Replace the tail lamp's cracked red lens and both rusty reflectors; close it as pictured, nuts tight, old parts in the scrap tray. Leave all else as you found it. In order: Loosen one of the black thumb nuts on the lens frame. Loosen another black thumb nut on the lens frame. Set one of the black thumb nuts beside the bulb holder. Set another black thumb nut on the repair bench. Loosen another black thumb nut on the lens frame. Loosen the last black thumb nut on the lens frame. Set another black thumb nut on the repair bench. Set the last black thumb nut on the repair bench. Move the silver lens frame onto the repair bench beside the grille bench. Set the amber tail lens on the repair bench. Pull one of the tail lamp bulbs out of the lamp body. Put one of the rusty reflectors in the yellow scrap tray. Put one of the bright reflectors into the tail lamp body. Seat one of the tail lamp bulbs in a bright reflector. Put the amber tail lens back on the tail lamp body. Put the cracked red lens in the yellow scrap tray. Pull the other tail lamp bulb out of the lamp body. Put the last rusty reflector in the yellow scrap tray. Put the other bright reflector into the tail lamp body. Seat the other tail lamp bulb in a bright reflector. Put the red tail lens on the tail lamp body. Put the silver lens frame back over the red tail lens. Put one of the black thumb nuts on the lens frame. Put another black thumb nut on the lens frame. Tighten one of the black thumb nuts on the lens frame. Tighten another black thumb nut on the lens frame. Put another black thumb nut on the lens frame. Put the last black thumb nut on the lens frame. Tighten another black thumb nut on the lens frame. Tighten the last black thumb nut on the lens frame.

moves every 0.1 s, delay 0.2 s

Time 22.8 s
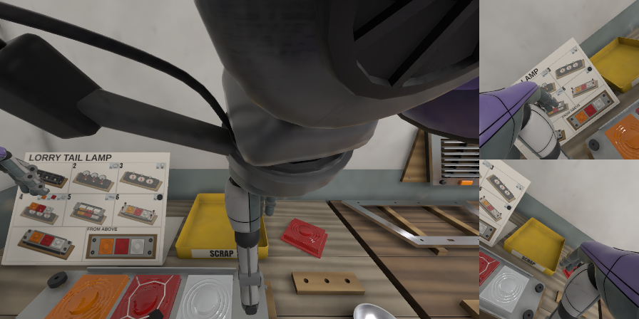C520 R504541294500600500507500600096t515488623i521606624m504606625r487607622e577497279 L407542310500600500494500400095t515512623i521394624m504394625r487393622e375543239 E504520

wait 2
R500501500 L500501500
Re500497501 Le500500500
Re500494501 Le500500499
Re500493501 Le501500499
R500501500e500492502 Le501500499
Re500491502 L500501500e501500499
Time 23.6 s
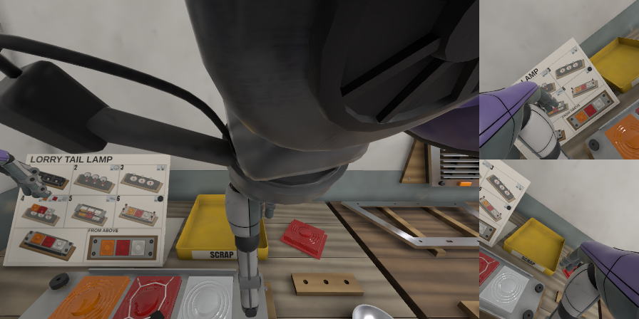C520 R504543294500600500507500600096t515488623i521606624m504606625r487607622e577498280 L407544310500600500494500400095t515512623i521394624m504394625r487393622e375545239 E504520

Re500489501 Le502500498
R500501500e500488501 Le502499498
R500501500e500488502 Le503499497
Re499488502 Le504499496
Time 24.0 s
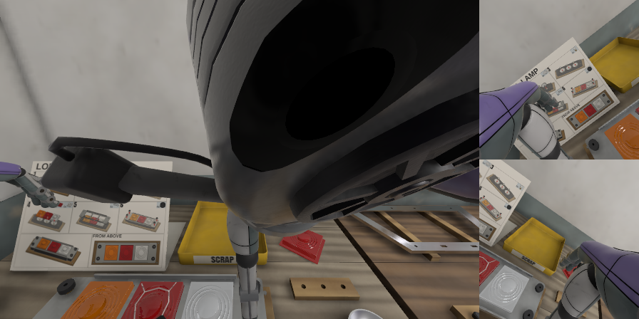C520 R504550296500600500507500600096t515488623i521606624m504606625r487607622e577500282 L407551312500600500494500400095t515512623i521394624m504394625r487393622e376551240 E504520

Re499486501 L500501500e504497495
Re499486500 Le504497494
Re499488500 Le504497495
Re499488500 Le504496494
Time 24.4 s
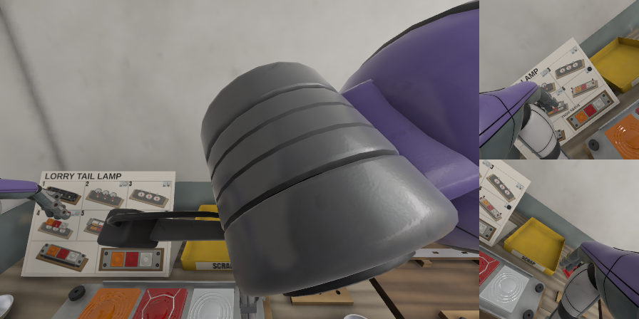C520 R505560299500600500507500600096t515488623i521606624m504606625r487607622e577504285 L408560315500600500494500400095t515512623i521394624m504394625r487393622e377560241 E504520

Re498488499 Le505494493
Re498487498 Le505493492
Re498486497 L500500500e505493492
R500500500e498487496 Le505492492
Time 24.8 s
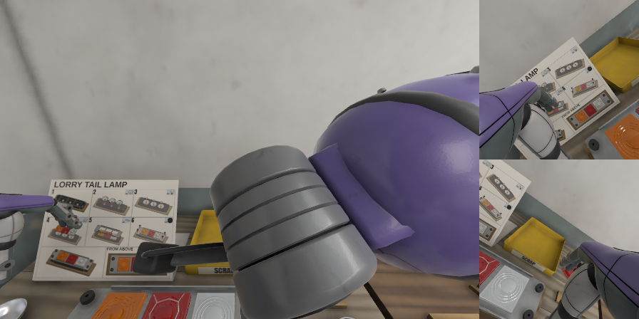C520 R505569302500600500507500600096t515488623i521606624m504606625r487607622e577508289 L408570318500600500494500400095t515512623i521394624m504394625r487393622e379568242 E504520

R500499500e498487495 Le505491491
Re499489494 L500500500e504492492
Re499492495 L500499500e503494495
R500500500 Le502497497
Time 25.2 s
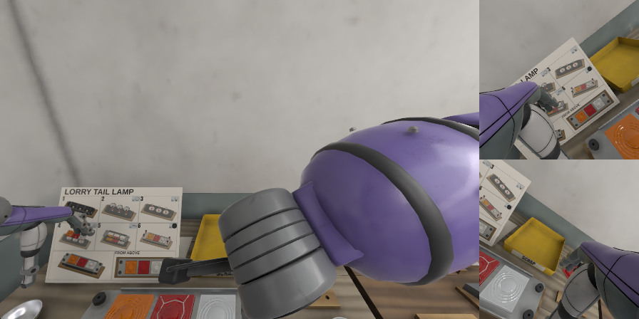C520 R505579307500600500507500600096t515488623i521606624m504606625r487607622e576512292 L408579323500600500494500400095t515512623i521394624m504394625r487393622e382574243 E504520

L500498500
hold
L500499500
hold
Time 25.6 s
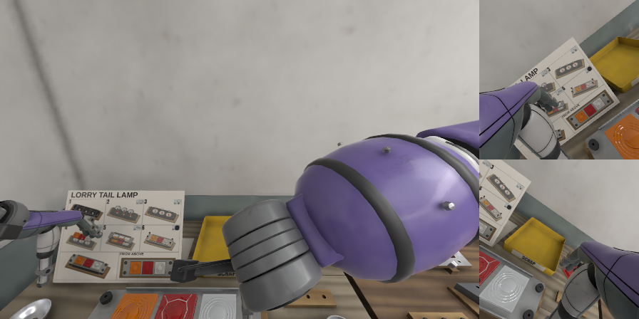C520 R505583310500600500507500600096t515488623i521606624m504606625r487607622e576513294 L408584326500600500494500400095t515512623i521394624m504394625r487393622e383576245 E504520

hold
hold
R501499500 L501499500
R503499500 L502499501 B500502500
R505500501 L504499502 B499504501
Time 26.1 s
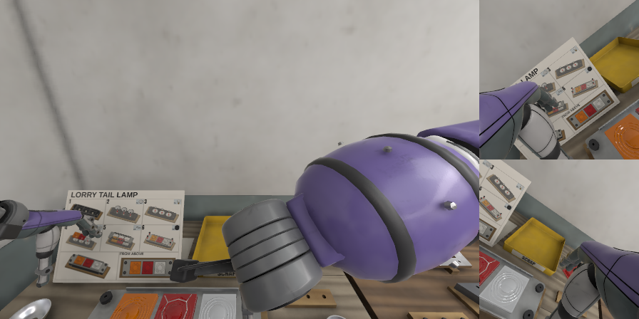C520 R505583310500600500507500600096t515488623i521606624m504606625r487607622e576513294 L408583326500600500494500400095t515512623i521394624m504394625r487393622e383576245 E504520

R506500502 L506500502 B498505502
R507499501 L508500502 B498506502
R510499501500501500500 L510499503 B498508502
R512500502 L512499504500501500500 B497510502
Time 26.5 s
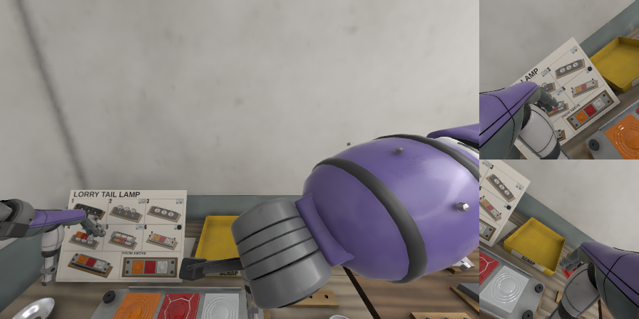C520 R508583311500600500507500600096t515488623i521606624m504606625r487607622e579514293 L411583327500600500494500400095t515512623i521394624m504394625r487393622e383575246 E504520

R512500502 L513500505 B496511503
R513499502 L514500504 B496512504
R516499502500501500500 L516499504 B496513504
R518500503 L518499506500501499500 B496514503
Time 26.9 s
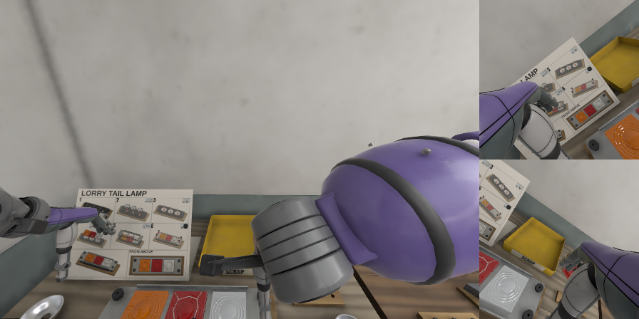C520 R513583312500600500508500600096t515488623i521606624m504606625r487607622e584514291 L416583329499600500493500400095t515512623i521394624m504394625r487393622e383573249 E504520

R517500504 L518500506 B496515503
R517500503500501500500 L518500506500501500500 B496515504
R518500502e517501487 L519500506 B496515505
R519499503500501500500 L520499505501501500500 B495516505
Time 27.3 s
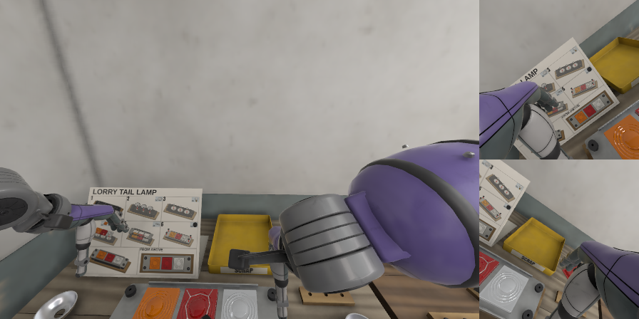C520 R519583313500600500509500600096t515488623i521606624m504606625r487607622e591516287 L423583331500600499492499400095t515512623i521394624m504394625r487393622e383571253 E504520

R520499503 L520499505 B495516504
R518500502500501500500 L518501505500501499500 B495515504
R517500503 L518500506500501500500 B496514504
R517500503500501500500 L519500505500501500500 B496514504
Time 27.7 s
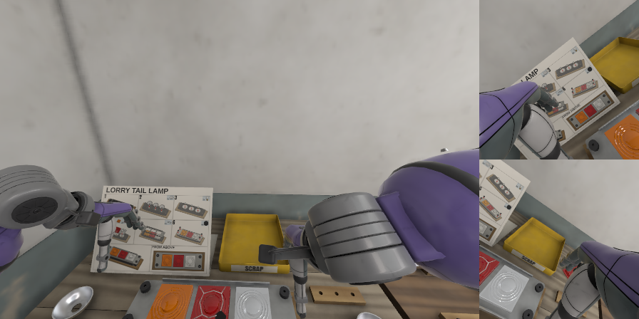C520 R529583314500600499510501599096t515488623i521606624m504606625r487607622e600518281 L432584334500600500491500400095t515512623i521394624m504394625r487393622e387573261 E504520

R517500503 L517499505500501500500 B496513503
R515500502500501499500 L515499504 B496513503
R513499501 L513500503500501500500 B497512503
R512499501501501500500 L512500504 B497510503
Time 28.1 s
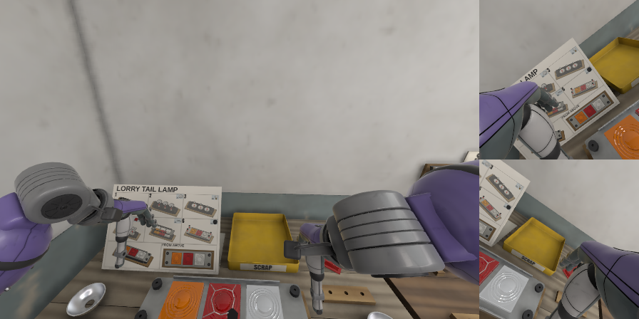C520 R536583316500600499511501599096t515488623i521606624m504606625r487607622e606520276 L440583336500600500489500401095t515512623i521394624m504394625r487393622e391575268 E504520

R511500502 L512500504 B498509502
R509500501 L510499502 B498507502
R507500501 L507500502 B498505502
R505500501 L504500501 B499504501
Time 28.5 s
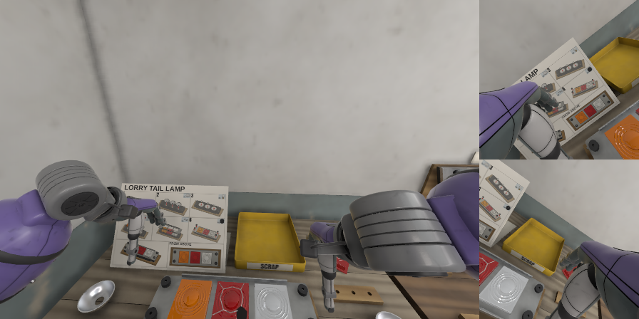C520 R541583316500600500512500599096t515488623i521606624m504606625r487607622e610522271 L445583338500600500488500401095t515512623i521394624m504394625r487393622e394576272 E504520

R503500500 L503500500
L502500501500501500500
hold
hold
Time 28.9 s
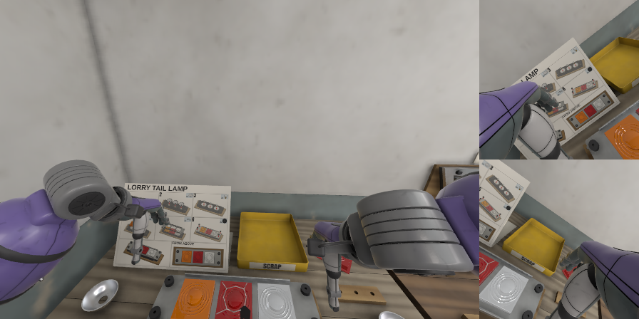C520 R543583317500600500512500599096t515488623i521606624m504606625r487607622e611523270 L447583338500600500488500401095t515512623i521394624m504394625r487393622e396577274 E504520

hold
hold
hold
hold
E499505
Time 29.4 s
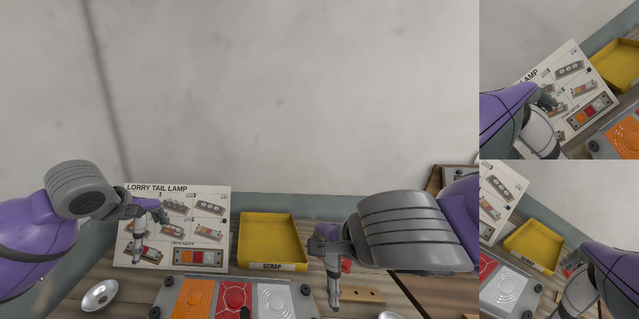C520 R543583316500600500512500599096t515488623i521606624m504606625r487607622e611523269 L447583338500600500487500401095t515512623i521394624m504394625r487393622e396577274 E504520

E497527
E494558
E490589
E488605
E489603
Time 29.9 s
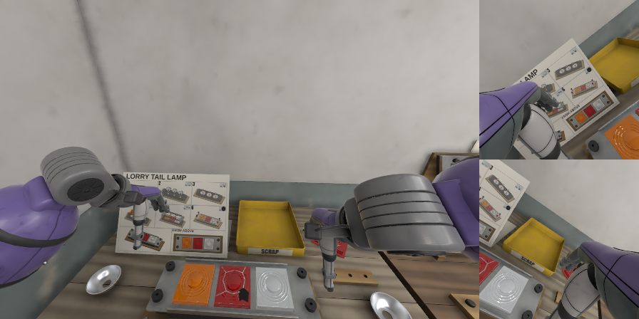C526 R541581317500600500511500599096t515488623i521606624m504606625r487607622e611521271 L446582338500600500489500401095t515512623i521394624m504394625r487393622e395575273 E503526

E491580
hold
hold
hold
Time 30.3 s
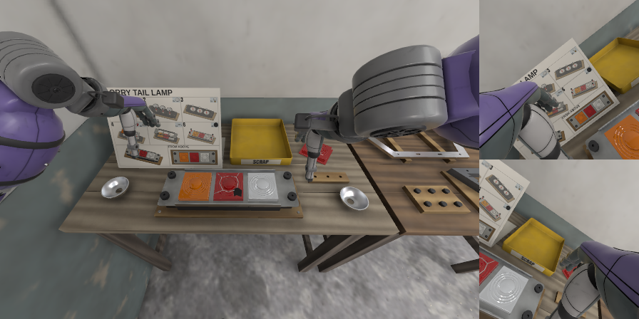C550 R537574321500600500506500600096t515488623i521606624m504606625r487607622e609513279 L440574337500600500494500400095t515512623i521394624m504394625r487393622e393568270 E500550

hold
hold
hold
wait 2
Li501500500r500505501
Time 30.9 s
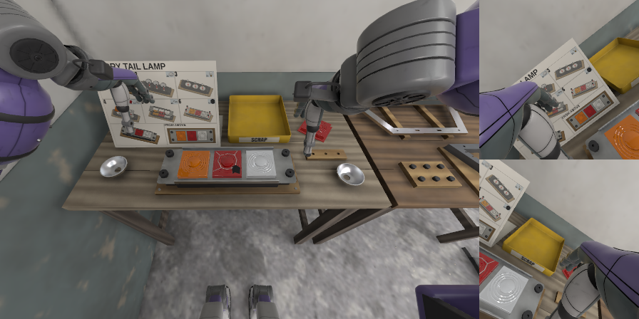C555 R536573322500600500505500600096t515488623i521606624m504606625r487607622e608512280 L439573337500600500495500400095t515512623i521394624m504394625r487393622e393567269 E500554

Lm501500500r500528499
Li502500500m502500500r501560478
Lr502559452
Lr504534447
Lr502508470
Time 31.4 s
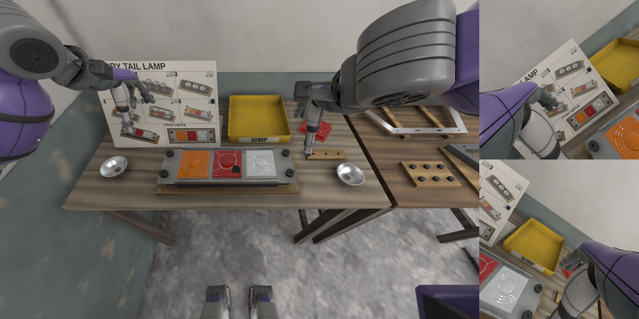C555 R536573322500600500505500600096t515488623i521606624m504606625r487607622e608512280 L439573337500600500495500400095t515512623i523395624m505394625r486441611e393567269 E500554

Lr500501491
Lr500500496
hold
Ri501500500r500495501
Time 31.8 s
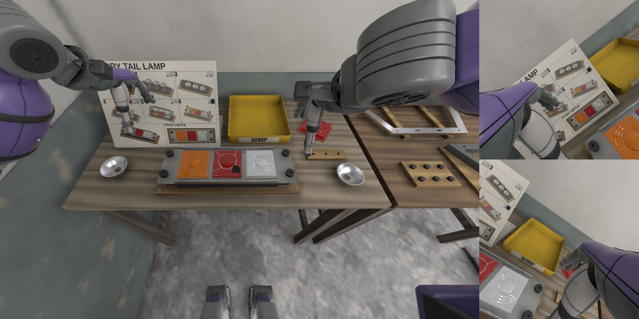C555 R536573322500600500505500600096t515488623i521606624m504606625r487607622e608512280 L439573337500600500495500400095t515512623i523394624m506394625r490461570e393567269 E500554

Rm501500500r500472499
Ri502500500m502500500r501440477
Rr502441452
Rr505467451
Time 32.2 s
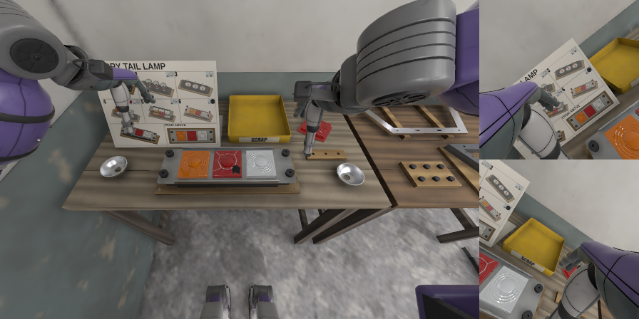C555 R536573322500600500505500600096t515488623i522605624m504606625r487588622e608512280 L439573337500600500495500400095t515512623i523394624m506394625r490460566e393567269 E500554

Rr502492468
Rr500500489
Rr500500495
R500501501500505500500t500504501i501493501m500496500 L500502499500505500500t500496501i501507501m500504500
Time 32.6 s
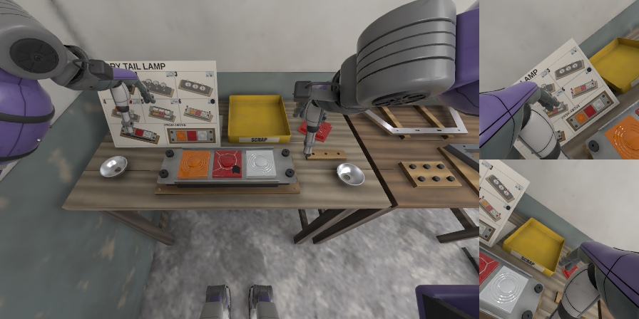C555 R536573322500600500505500600096t515488623i523606624m506606625r490540570e608512280 L439573337500600500495500400095t515512623i523394624m506394625r490460566e393567269 E500554

R500505503500518500500t500510501i501487501m500490500r500500498 L500506498500517500500t500490501i501513501m500510500
R500508504500531500500t500511501i500486501m500488500 L500510496500530500500t500489501i500514501m500512500
R500511506500541500500t500513500i500488500m500488500 L500513495500540500500t500487500i500512500m500512500
R500512507500547500500t500512500i500489500m500488500e458497534 L500515494500545499500t500488500i500511500m500512500
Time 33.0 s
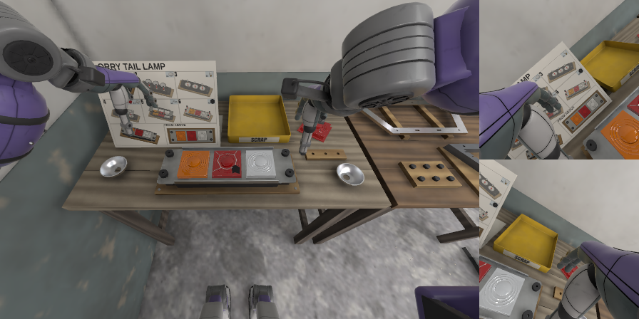C555 R536574323500600500524500597088t515495624i524595626m506600625r490540566e605512284 L439575336499600500477500403087t515505624i524405626m506401625r490460566e391567267 E500554

R501513508500550499500t500513500i500489500m500488500e452489530 L500516493500548499500t500487500i500511500m500512500
R501512508500550499500t500513500i500489500m500488500e454483522 L500516493500548499500t500487500i500511500m500512500
R501512507500550499500t500512500i500490500m500488500e458487517 L501516494500548500500t500488500i500510500m500512500
R502513507500551500500t500509500i500495500m500490500e465498515 L501517494500549500500t500491500i500505500m500507500
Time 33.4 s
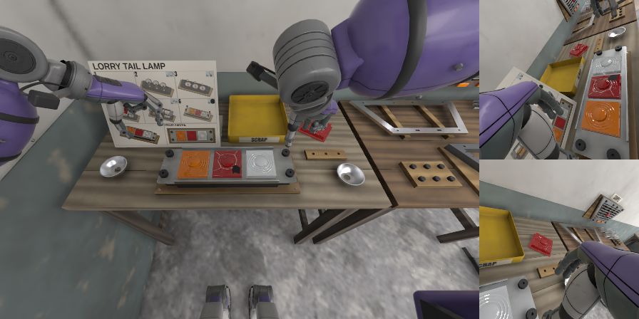C555 R537579325500600500575500566062t515508624i524583626m506586625r490540566e589509297 L440581334499600499427499432061t515492624i524417626m506414625r490460566e389566262 E500554

R501512508500550500500t500502500i500496500m500495500e475508513 L501516494501548500500t500498500i500504500m500505500
R501513508500550500500t500502500m500497500e482515512 L502516493500549500500t500498500m500503500e512492525
R501513507500549500500t500505499i500495499m500496499e489518509 L502515494500549500500t500494499i500505499m500504499e506478525
R502513507500550500500t499500500i500499500m500499500 L501516494500549500500t499500500i500501500m500501500e505472526
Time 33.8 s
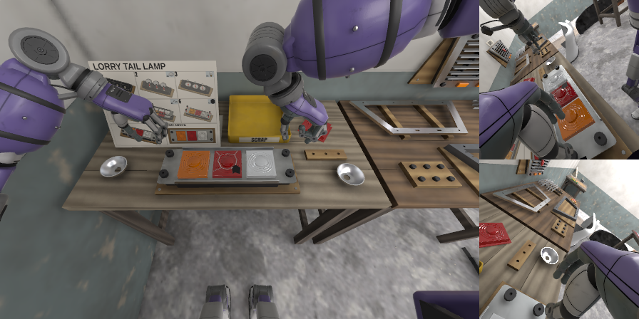C555 R537585329500600500599500487039t515519624i524573626m506574625r490540566e574508303 L440589330500600500400500507039t515481624i524427626m506425625r490460566e394568270 E500554

R502513507500549500500t500501500i500501500 L500517493500548500500t500495499i500503499m500503499e507473525
R502513507500548500500 L501516493500547500500t500501500i500498500m500500501e510475523
R501513507500550500500i500501500 L501516493501549500500e512474523
R501513507500550500500 L501516493500548500500e513475522
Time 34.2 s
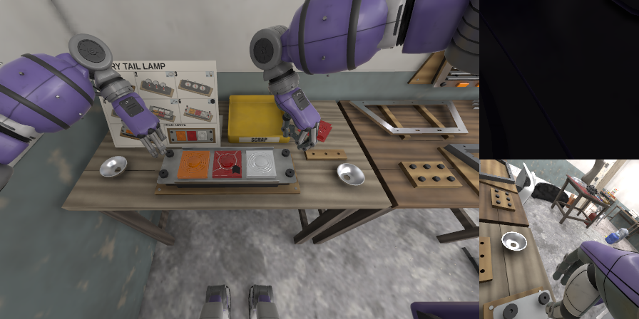C555 R538590332500600500563500423036t515521624i524572625m506572625r490540566e571516307 L440596327500600500431500572032t515477624i524430625m506429625r490460566e397558281 E500554

R502513507501550500500 L501517493500549500500e514474520
R502512507501548500500e524515493 L502516493500548500500e514473518
R502512507501550501500e528514490 L501516492500549500500e514470517
R502514507500549501500 L500517493500545501500e513476513
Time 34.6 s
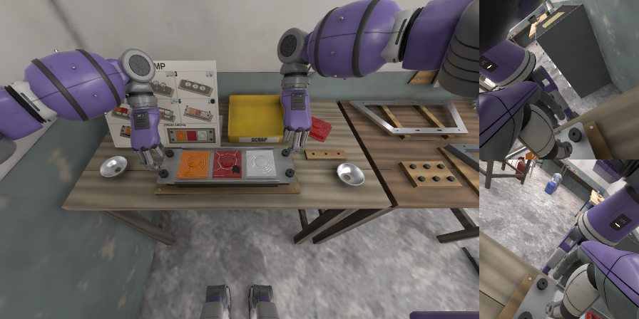C555 R538596335501600500493500400036t515521624i524572625m506572625r490540566e575523307 L441603325501600500497500600035t515478624i524428625m506428626r490460566e402547290 E500554

R501512507501549501500 L500514494500540500500e509486508
R501513506501549500500 L500512495500530500500
R501512506501550500500 L500506497500515500500
R501512507501550501500
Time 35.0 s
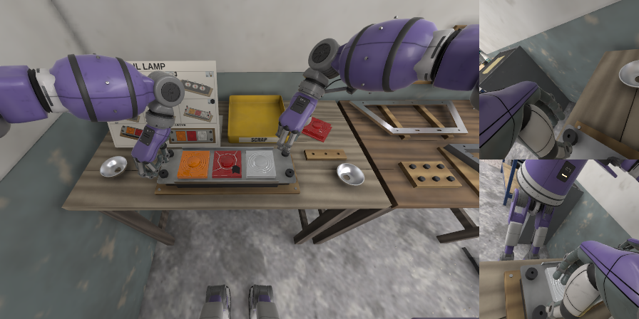C555 R539602338500600500427500432036t515521624i524572625m506572625r490540566e587528302 L441609322500600500557500582035t515478624i524428625m506428626r490460566e407537296 E500554

R501513507501550501500
R501512506501548501500
R500510505501541501500e515492485 L500501500500500500500
R499508503501530501500e509496491
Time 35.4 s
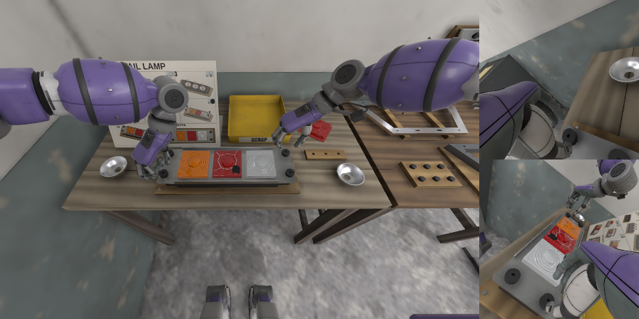C555 R539608342501600499400501501036t515521624i524572625m506572625r490540566e600527293 L441610322500600500563500577035t515478624i524428625m506428626r490460566e408537296 E500554

R499504501501516501500e505498495
Re502499498
hold
hold
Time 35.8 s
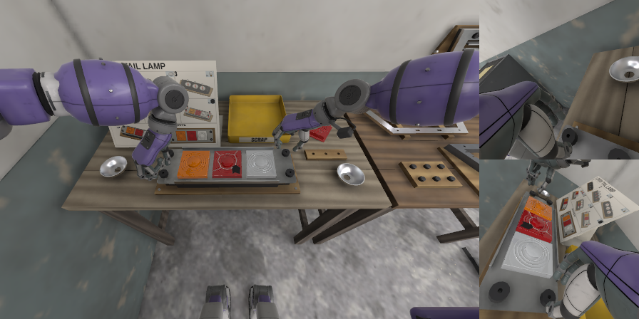C555 R539610343499600499407499537036t515521624i524572625m506572625r490540566e604525288 L441610322500600500563500577035t515478624i524428625m506428626r490460566e408537296 E500554

R500508500500500499500t500501500i500499500m500499500 L500508499m500501499
R500516499t501508499i499496499m500496499r500500499 L500516499t501492499i499503499m500505498r500500499
R501520499t500502500i500498500m500498500r499500500 L499519499t500499501i500501501m500501500r500500501
R501517500t500508499i500496500m500496499r500500499 L499517499t500493499i500503500m500504499r500500499
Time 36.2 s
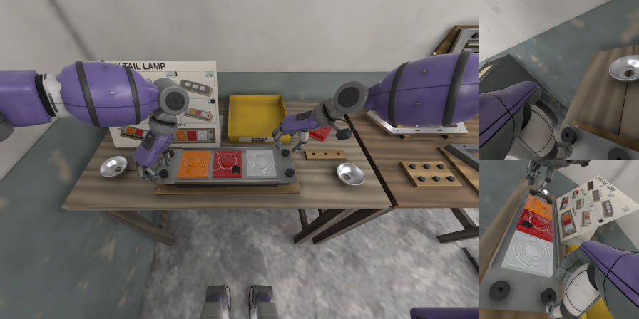C555 R539611343500600500407500537036t515521624i524572625m506572625r490540566e604525289 L441612322500600500563500577035t515478624i524428625m506428626r490460566e408538296 E500554

R500510499t499497501i500501501m500501501r500500501 L500510499t501483496i499509499m500508498r500500497
Ri500501500 Lt500502500i501500500m500499500r500499500
Lt500505501i500497500r500500501
Lt499507501i501495501r500500502
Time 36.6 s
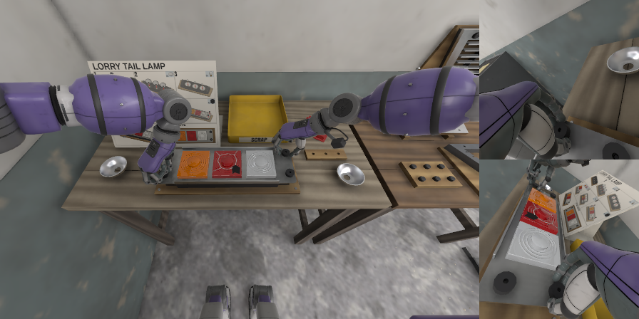C555 R540618342500600500407500537029t515526624i523569626m506569625r490540566e603529290 L441618321500600500563500577021t515471623i523434625m506435623r490460564e409541297 E500554

L499500499
Lt500503500
R500500501500499500500t500507499i500495500m500494499 Lt500495500i500506499m500504500
R500500501500498500500 L500500500500498500500i500506499
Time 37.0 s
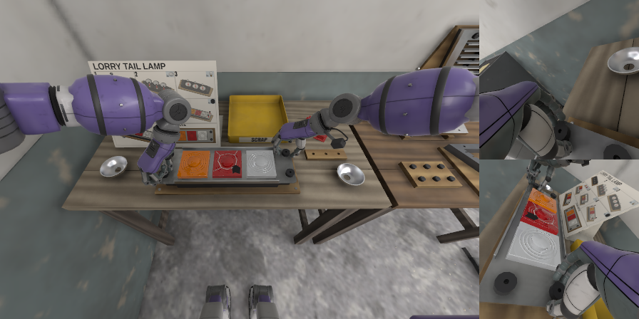C555 R540618342500600500407500537032t515523625i524570625m506570626r490540567e603529290 L441618321500600500563500577032t515477624i524429626m506430625r490460566e409541297 E500554

R500500500500497500500t500506500i500495500m500494500 L500500500500496500500i500506500m500504500
R500499500501495500500t500499500i500495500m500496500 L500501500500495500500t500501500i500504500m500504500
R499500500500491500500t501504499i500499499m500499499r500500499 L500501500500491500500t500501500i500504501m500504501
R499500500500485500500t501512497i499496499m500496498r500500497 L499501500500485500500t501496499i499501500m500501500
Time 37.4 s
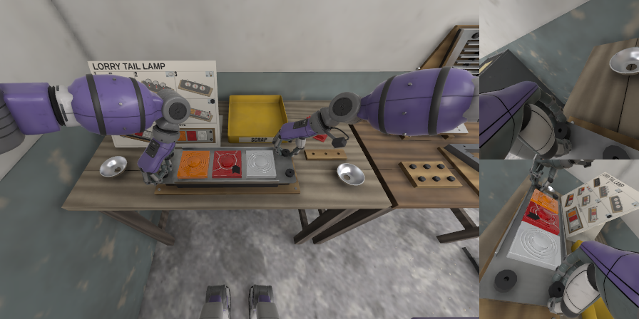C555 R540618342500600500406500535023t515527624i524566625m506565625r490540567e603530290 L441618321500600500561500579025t515474625i524435625m506434625r490460566e409541296 E500554

R500500500500473500500t502517495i499495498m500495497 L499501500500473500500t502486497i499504498m500503498r500500498e497501497
R500500500500456500500t501517495m500494498r500500497 L500501500500456500500t503477494i498507497m500506496r500500497
R499500500500445500500t500517495i499493498m500493497r500500497 L499500500499445500500t504476493i499509497m500507497
R498500500500442500500t500518494i499491497m500491496 L498500499499442500500i498511497m500507497r500500497e478505482
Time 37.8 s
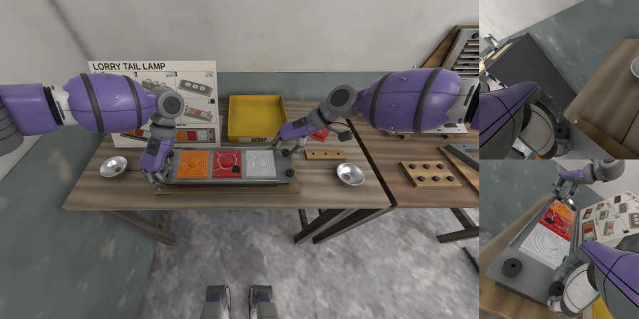C555 R540619343500600500400500502019t516530624i523564625m506564625r490540564e602535291 L441619321500600501532499595020t513473624i524437625m506437624r490460565e407542296 E500554

R498500500500442499500t500519493r500500497 L498500499499441500500m500508497r500500497
R499500499500442499500r500501497 L499500499500442500500t506478493e470500471
R499500499500441499500m500492497 L499500498500441499500r500499497
R499499499500441499500t499519494r500501497 L499500498500440499500t507478493
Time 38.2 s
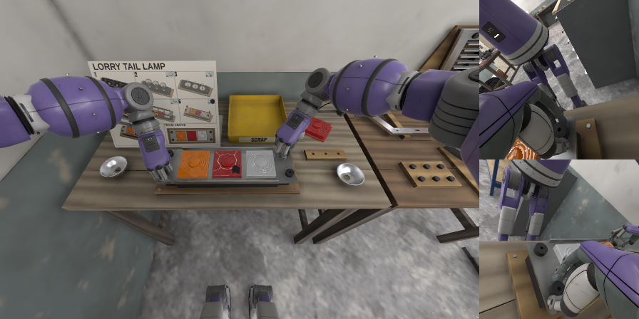C555 R540619343499600501426500433018t516530624i524564625m506563624r490540561e585542302 L441619321499600500459500591018t512471624i524438625m506438624r490460561e399544288 E500554

R499499499500442498500 L498500498500442500500e470493458
R499499499500442498500 L498500498500442500500r500499498
R499499499500446498500t499520493r500501499 L499500498500446499500
R499499499501455499500e491486503 L499500498500455499500
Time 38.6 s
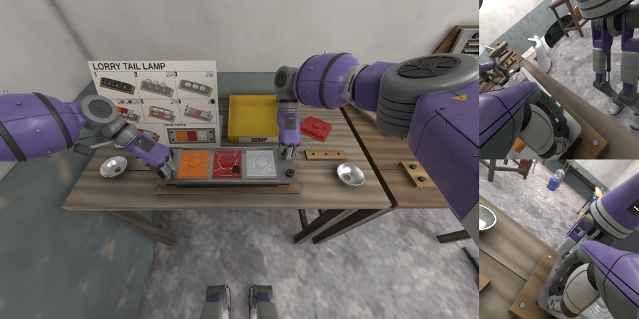C555 R540618342499600500515500401019t516529624i524563624m506563624r490542557e567543309 L441619321499600500401499516018t513471624i524437625m506437624r490459558e386543272 E500554

R500500499501461499500 L499500498500461500500t506479493i498512496r500499498
R500499499500465499500 L499500498500464500500
R500499499500467499500 L500500498500467499500
R500499499501468500500 L500500497500469499500
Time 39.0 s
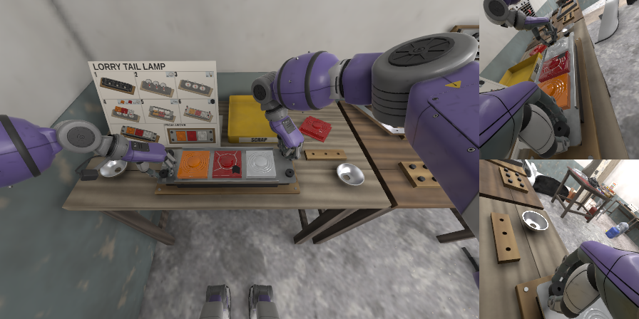C555 R540619343500600500572500431018t516530624i524563624m506563624r490542556e562538310 L441619322499600499412499452018t514470624i524436625m506437624r490457556e380540259 E500554

R500499499501469500500 L500500497500469500500
R500500499501469500500 L500501498500468501500
R500499499500465500500 L500501498500465500500
R500499499500463500500 L500500498501463500500
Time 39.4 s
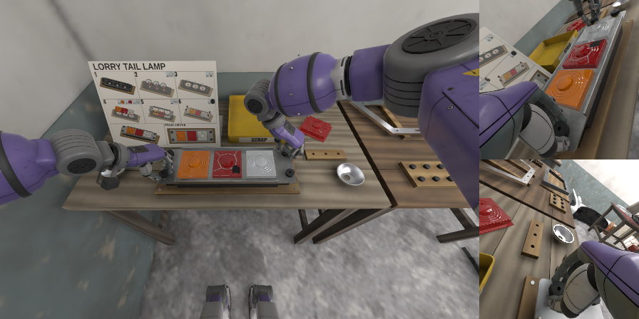C555 R539619343500600500596500472018t516530624i524564624m506563624r490542556e563533310 L441619321500600499444499417018t514470624i524436626m506437624r490457555e378540254 E500554

R501500500501459500500e517490496 L500500499500459501500
R501500500501450500500e531497491 L501500499500450500500e513516529
R501499500500444500500e543503486 L501500499500444500500t503480493i498514495
R501500500500443501500 L501500499500442501500
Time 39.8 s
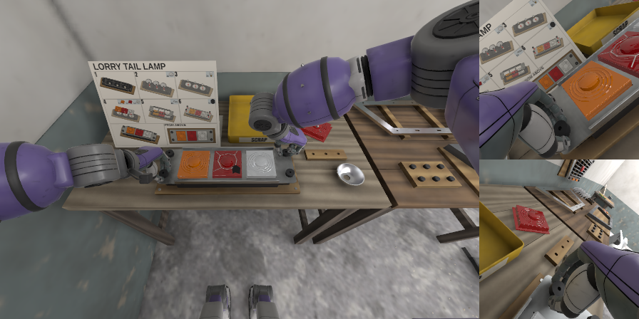C555 R540619343500600499595500531018t515530623i524564624m506564624r490542556e569528309 L441618321500600499500499400018t515470624i524436626m506438624r490457555e379544256 E500554

R501500500501443501500e548500476 L501500500500442501500
R500499500501441501500e554508468 L501500500500441501500
R500500499500442501500e554515462 L501500500499442501500e535520535
R500500500500441501500e545510464 L501501500498441501500e533500537
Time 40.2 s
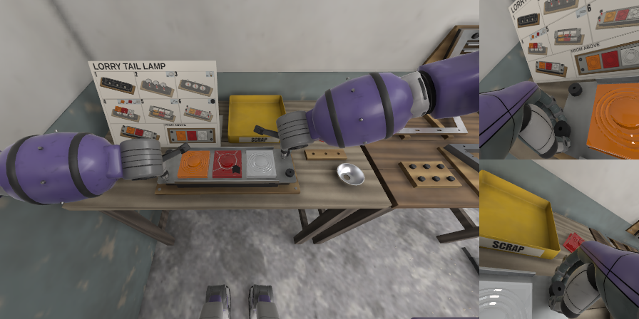C555 R540618343501600499539500592018t515530623i524563624m506564624r490542556e587529302 L441618321501600501576499435018t515471624i524437625m506439624r490457555e390554274 E500554

R500499500501452501500 L500500500499453502500e524486531
R500499500501474502500 L500499500500475502500
hold
L499500500499499500500t503481494i498511496m499505498
